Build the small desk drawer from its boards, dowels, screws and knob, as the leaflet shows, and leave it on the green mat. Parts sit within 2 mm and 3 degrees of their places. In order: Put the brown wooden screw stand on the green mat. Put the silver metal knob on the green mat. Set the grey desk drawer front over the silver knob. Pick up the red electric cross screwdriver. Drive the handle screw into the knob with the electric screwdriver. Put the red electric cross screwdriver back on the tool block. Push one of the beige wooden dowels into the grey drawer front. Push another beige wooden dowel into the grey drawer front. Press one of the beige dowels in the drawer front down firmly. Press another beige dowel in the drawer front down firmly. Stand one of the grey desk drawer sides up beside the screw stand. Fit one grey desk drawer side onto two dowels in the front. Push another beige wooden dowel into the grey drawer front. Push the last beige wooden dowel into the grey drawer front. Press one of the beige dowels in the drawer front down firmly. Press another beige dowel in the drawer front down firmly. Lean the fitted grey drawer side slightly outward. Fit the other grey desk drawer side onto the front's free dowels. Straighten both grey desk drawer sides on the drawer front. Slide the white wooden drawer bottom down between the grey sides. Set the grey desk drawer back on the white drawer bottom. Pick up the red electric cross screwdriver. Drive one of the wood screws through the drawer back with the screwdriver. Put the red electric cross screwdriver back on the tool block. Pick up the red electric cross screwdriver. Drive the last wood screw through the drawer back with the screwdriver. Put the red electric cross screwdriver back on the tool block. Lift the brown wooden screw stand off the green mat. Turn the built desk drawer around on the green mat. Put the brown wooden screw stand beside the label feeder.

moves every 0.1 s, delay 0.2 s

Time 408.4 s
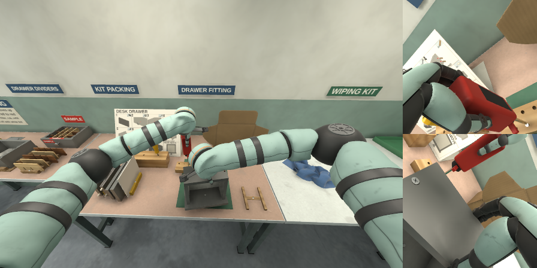C536 R508611335522598501491501600074t509497605i518584605m503584605e573549304 L482603375497600501524501403035t514486605i521438605m504437605e429569308

L499498499
hold
hold
L500499500
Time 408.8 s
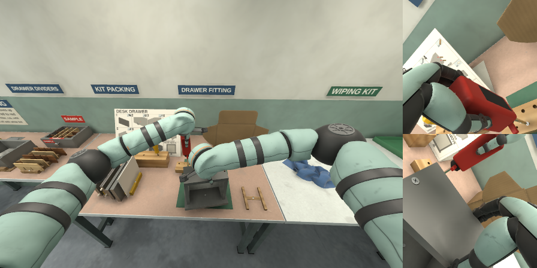C536 R508611335522598501491501600074t509497605i518584605m503584605e573549304 L482604375497600501524501403035t514486605i521438605m504437605e428569307

hold
L501500500
L501501499
L500501499
L500502499
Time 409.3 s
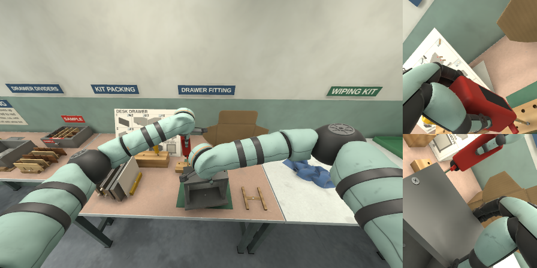C536 R508611335522598501491501600074t509497605i518584605m503584605e573549304 L482604375497600501524501403035t514486605i521438605m504437605e428569307

L500503500
L500503500
L500504500
L500505500
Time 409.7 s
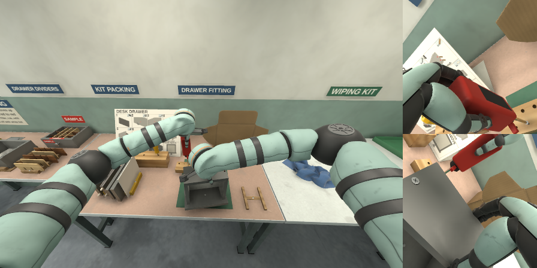C536 R508611335522598501491500600074t509497605i518584605m503584605e573549305 L482604375497600501524502403035t514486605i521438605m504437605e428570308

hold
hold
L500501500
L500498500
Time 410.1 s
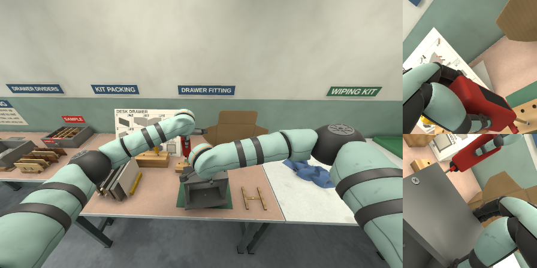C536 R508611335522598501491500600074t509497605i518584605m503584605e573549305 L482605375497600501524502403035t514486605i521438605m504437605e428570308

L500493499
L500487499
L500481499t505454478i496532487m500517494
L500477499
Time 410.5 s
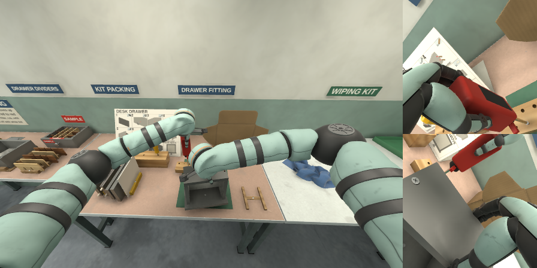C536 R508611335522598501491501600074t509497605i518584605m503584605e573549304 L482604375497600501524501403035t515486605i521438605m504437605e428569307

L500472499
L501470500
L501480500
hold
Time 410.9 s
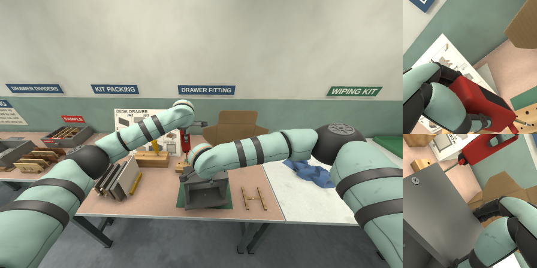C536 R508611335522598501491501600074t509497605i518584605m503584605e573549304 L482595375497600501524501403035t515486605i519438605m504438605e428565308

hold
hold
L508491497
L517482494
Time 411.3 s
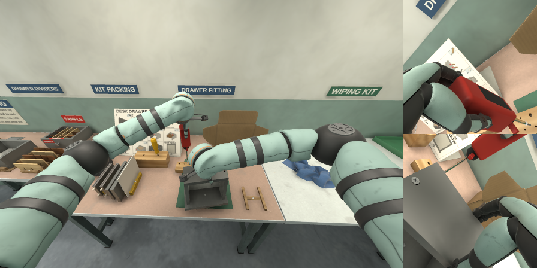C536 R508611335522598501491501600074t509497605i518584605m503584605e573549304 L482590375497600501524501403035t515486605i519438605m504438605e429562309

L525474491
L531469489
L533467488
L533467488
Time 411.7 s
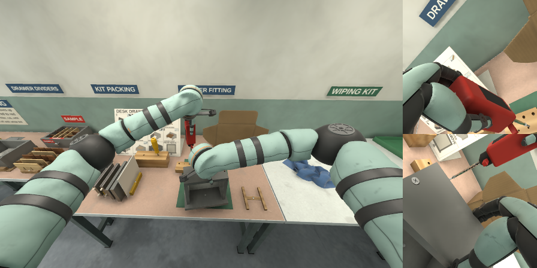C536 R508611335522598501491501600074t509497605i518584605m503584605e573549304 L490583372497600501524501403035t515486605i519438605m504438605e434559310

L533467488
L533467487t504454478i498532487
L532468485
L530469482
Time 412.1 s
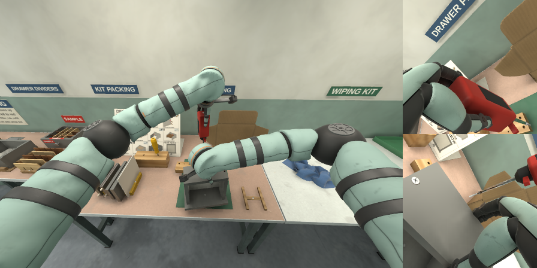C536 R508611335522598501491501600074t509497605i518584605m503584605e573549304 L505569367497600500524501403035t515486605i519438605m504438605e447549310

L526472475499500499500
L521476467
L515481460
Re501505500 L510486457e496475495
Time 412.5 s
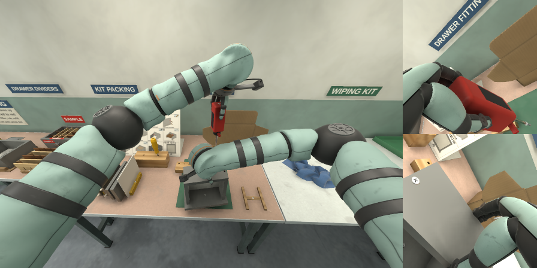C536 R507611335521598501491501600074t509497605i518584605m503584605e572549304 L517557357498600500524500403035t514486605i518438605m504438605e458539307

L508492460e495472493
L506497466e496473492
L503504479e494485495
L500510492t503454478e496496499
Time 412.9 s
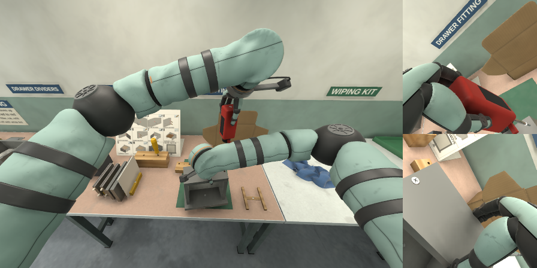C536 R508611335521598501491501600074t509497605i518584605m503584605e573549305 L522552340498600500524501403035t514486605i518438605m504438605e458528305

L498508499
hold
L499498500
hold
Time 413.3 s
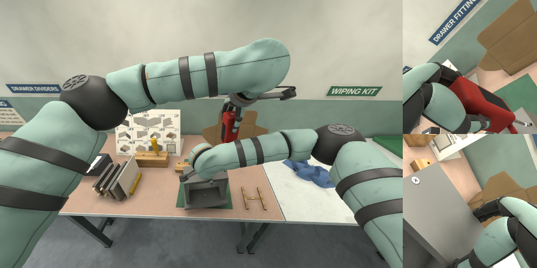C536 R507611335521598501491501600074t509497605i518584605m503584605e572549304 L523556336498600500524500403035t513485604i518438605m504437605e456524303

hold
L500499501
L501499502501500500500
L501499501
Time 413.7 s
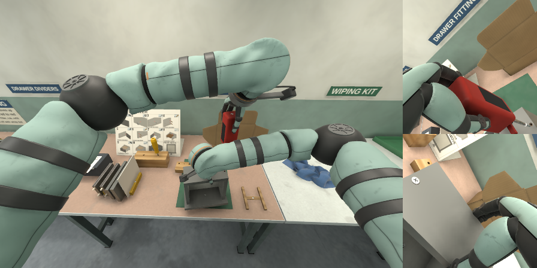C536 R507611335521598501491501600074t509497605i518584605m503584605e572549305 L523556336498600500524500403035t512485604i518438605m504437605e456524304

L500500500
L499501500
L499502500
L499503500
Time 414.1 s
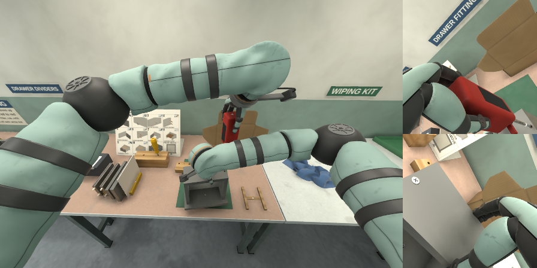C536 R507611335521598501491501600074t509497605i518584605m503584605e572549305 L523556337498600501524501403035t512485604i518438605m504437605e457525304

L499504499
L499504499
L499503500
L499503500
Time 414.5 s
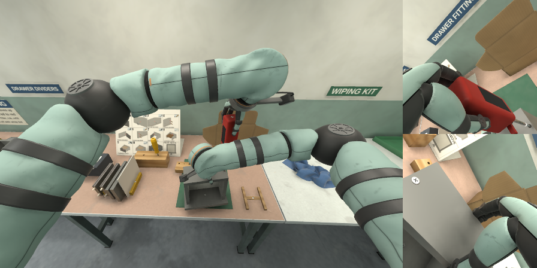C536 R507611335521598501491501600074t509497605i518584605m503584605e573549305 L523559337498600500524501403035t512485604i518438605m504437605e456526304

L500502500
L500501500
L499501499
L499500499
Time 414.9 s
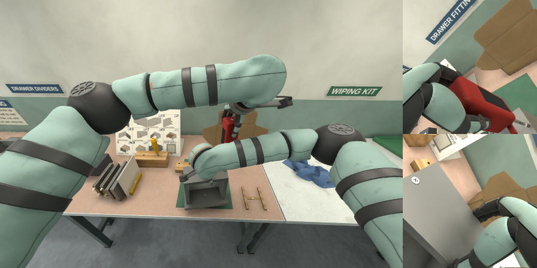C536 R507611335521598501491501600074t509497605i518584605m503584605e573549305 L524561337498600500524501403035t512485604i518438605m504437605e456527305

hold
hold
L499501500
L499503499
L499504498
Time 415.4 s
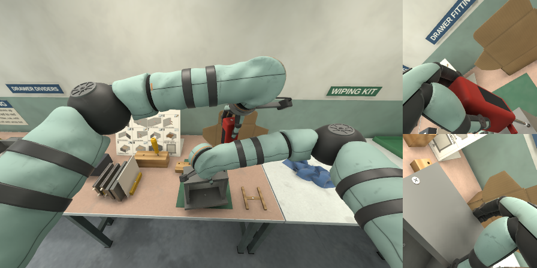C536 R508611335521598501491501600074t509497605i518584605m503584605e573549305 L523561337498600501524501403035t512485604i518438605m504437605e456527305

L499504499
L499504500
hold
L499505500
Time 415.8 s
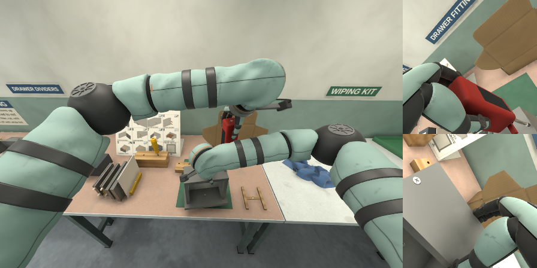C536 R508611336521598501491500600074t508497605i518584605m503584605e572549305 L523562337498600501524501403035t512485604i518438605m504437605e456527305

hold
hold
L499505500
Lt506455478m501518493
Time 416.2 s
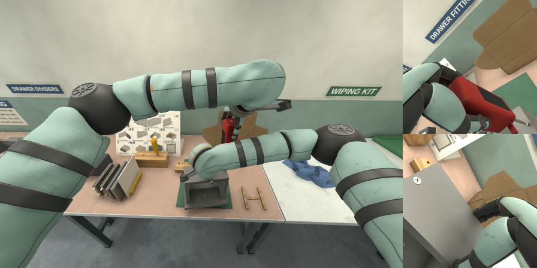C536 R508611336521598501491500600074t508497604i518584605m503584605e572549305 L523562337498600501525501403035t512485604i518438605m504437605e456528305

hold
L499505500
hold
Lm500516494
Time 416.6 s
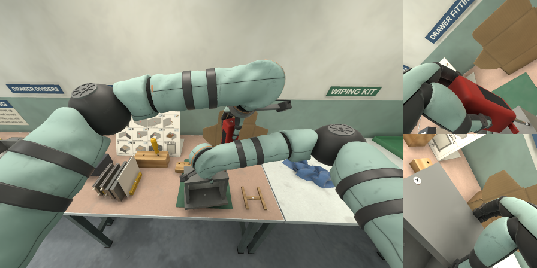C536 R508611336521598501491500600074t508497604i518584605m503584605e572549305 L523562337498600501525501403035t515486605i518438605m505438605e456528305

L498505500
L498505500500501500500
hold
L499505501
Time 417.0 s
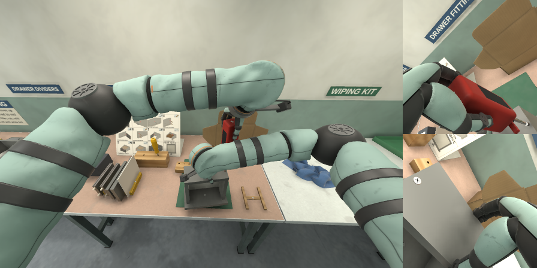C536 R508611336521598501491500600074t508497604i518584605m503584605e572549305 L523562337498600501525501403035t516486604i518438605m505438605e456528305

hold
L499505500t500455478
hold
L498505500
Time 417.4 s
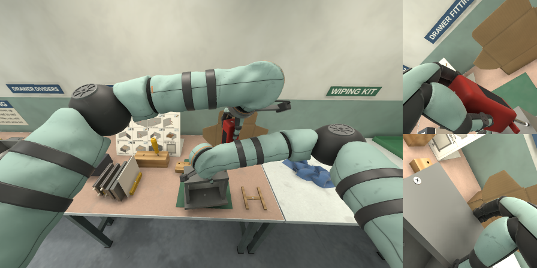C536 R508611336521598501491500600074t508497604i518584605m503584605e572549305 L523563337498600501524501403035t517486604i518438605m505438605e456528305

L498506500
hold
hold
hold
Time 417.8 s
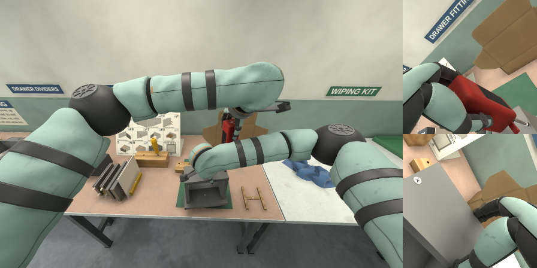C536 R508611336522598501491500600074t508497604i518584605m503584605e572549305 L523563337498600501524501403035t516486604i518438605m505438605e456528306

Lt499454479
hold
L499505500
L499506500
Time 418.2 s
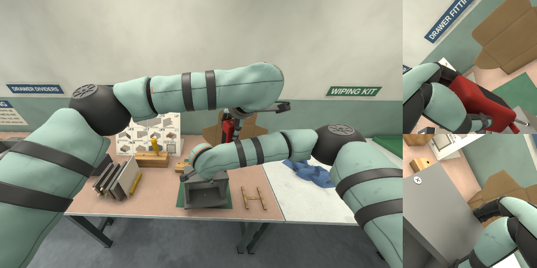C536 R508611336521598501492501600074t508497604i518584605m503584605e572549305 L523563337498600501525501403035t515486604i518438605m505438605e456528306

hold
hold
hold
hold
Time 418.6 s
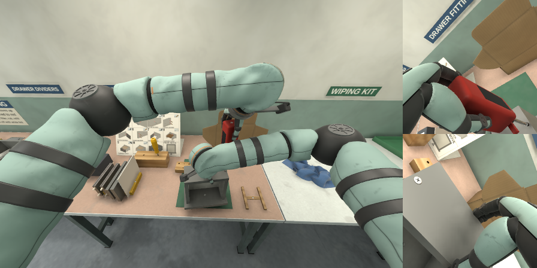C536 R508611336521598501492500600074t508497605i517584605m503584605e572549305 L523563337498600501525501403035t514486604i518438605m505438605e456528306

hold
hold
L499506500
hold
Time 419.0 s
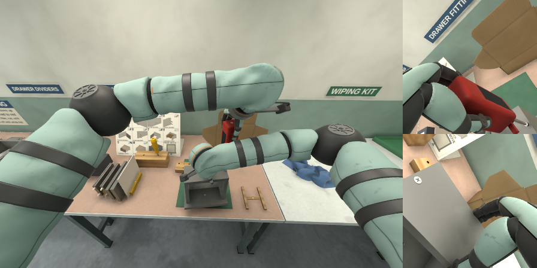C536 R508611336522598501492501600074t508497605i517584605m503584605e572549305 L523563337498600501525501403035t514486604i518438605m505438605e456528306

hold
hold
L498506501
hold
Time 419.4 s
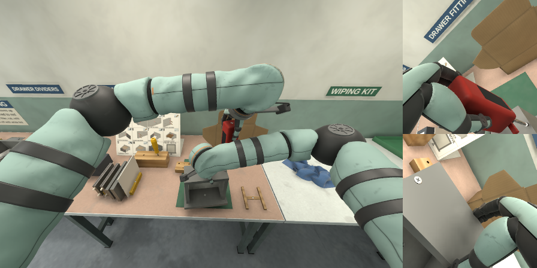C536 R508611336521598501492501600074t508497605i517584605m503584605e572549305 L523564337498600501525501403035t514486604i518438605m504438605e456529306

hold
Lt500454479i499531488m500516495
hold
hold
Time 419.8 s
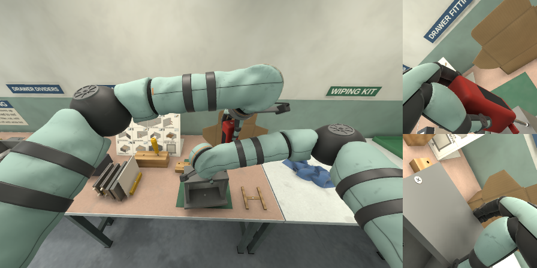C536 R508611336522598501492501600074t508497605i517584605m503584605e572549305 L523564337498600501525501403035t514486604i518438605m504438605e456529306

hold
hold
hold
hold
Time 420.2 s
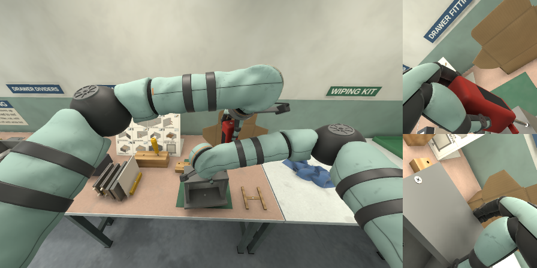C536 R508611336522598501492501600074t509497605i517584605m503584605e572549305 L523564337498600501525501403035t513485604i517438605m504438605e456529306

hold
hold
hold
hold
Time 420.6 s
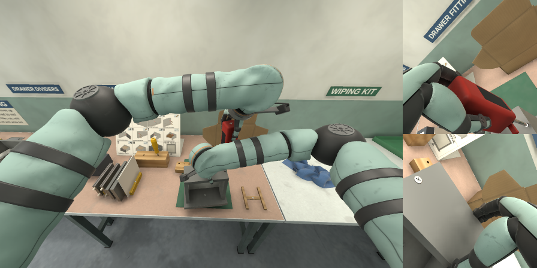C536 R508611336522598501492501600074t509497605i517584605m503584605e572549305 L523564337498600501525501403035t513485604i517438605m504438605e456529306

hold
hold
hold
hold
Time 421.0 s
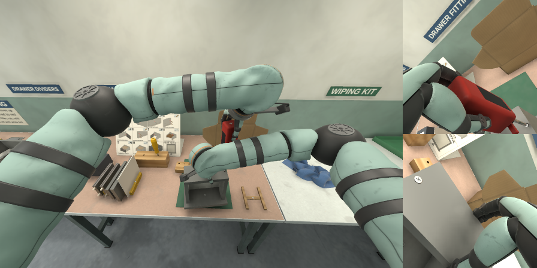C536 R508611336522598501492501600074t509497605i517584605m503584605e572549305 L523564337498600501525501403035t513485604i517438605m504438605e456529306

Lt500455478
hold
hold
hold
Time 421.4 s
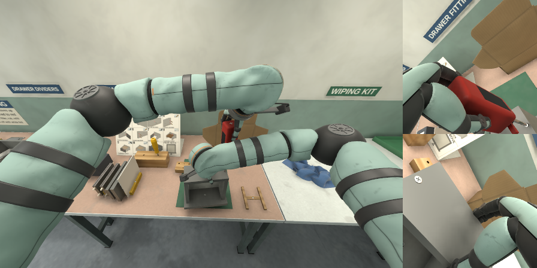C536 R508611336522598501492501600074t509497605i517584605m503584605e572549305 L523564337498600501525501403035t512485604i517438605m504438605e456529306

hold
hold
hold
hold
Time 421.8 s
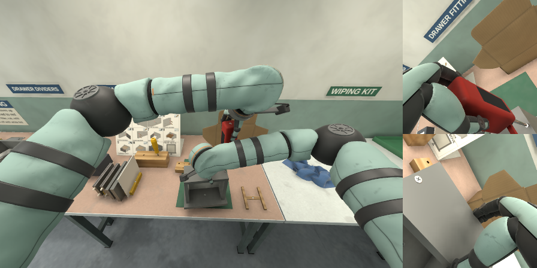C536 R508611336522598501492501600074t509497605i517584605m503584605e572549305 L523564337498600501525501403035t510485604i517438605m504437605e456529306

hold
hold
Lt504455479
hold
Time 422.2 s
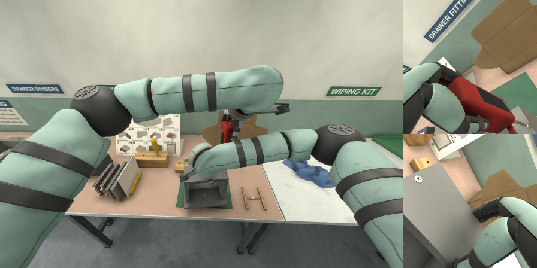C536 R508611336522598501492501600074t509497605i517584605m503584605e572549305 L523564337498600501525501403035t510485604i517438605m504437605e456529306

hold
hold
hold
hold
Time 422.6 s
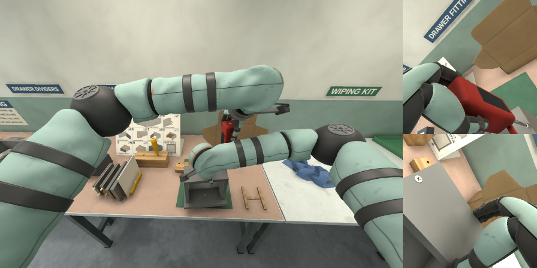C536 R508611336522598501492501600074t509497605i517584605m503584605e572549305 L523564337498600501525501403035t510485604i517438605m504437605e456529306

Lt505455479m500518493
hold
hold
hold
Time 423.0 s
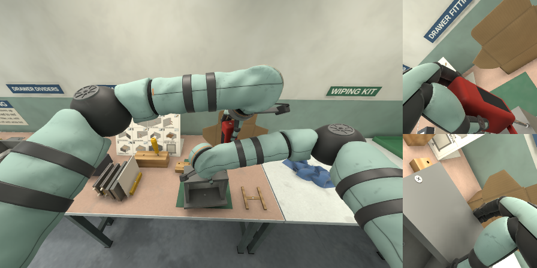C536 R508611336522598501492501600074t509497605i517584605m503584605e572549305 L523564337498600501525501403035t511485604i517438605m504437605e456529306

hold
hold
hold
hold
